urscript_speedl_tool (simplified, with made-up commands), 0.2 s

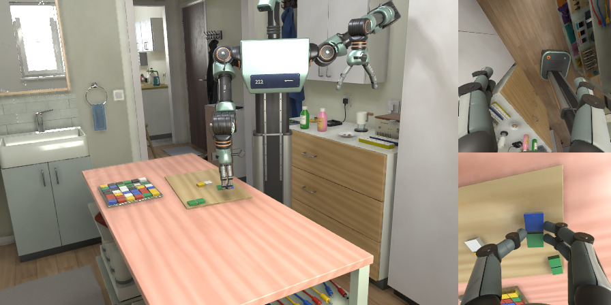R -37 511 1425, 0 100 1, 23 1 -97, 25, tips 0 -21 145, 12 21 146, -12 21 146. L 526 173 1628, 0 100 0, -100 0 4, 126, tips 0 75 145, 12 -74 147, -12 -74 147. Base. Camera 564, -1 26 97, 100 4 0

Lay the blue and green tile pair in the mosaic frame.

right: speedl(in_tool([-0.242, -0.136, -0.004, 0.00, 0.00, 0.86]), a=5)
right: rq_move(233)
right: set_thumb([0.000, 0.000, 0.000])
right: set_index([0.000, 0.000, 0.000])
right: set_middle([0.000, 0.000, 0.000])
left: speedl(in_tool([0.000, 0.002, -0.001, 0.00, 0.00, 0.00]), a=5)
left: rq_move(0)
left: set_thumb([0.000, 0.000, 0.000])
left: set_index([0.000, 0.000, 0.000])
left: set_middle([0.000, 0.000, 0.000])
set_base([0.000, 0.000, 0.00])
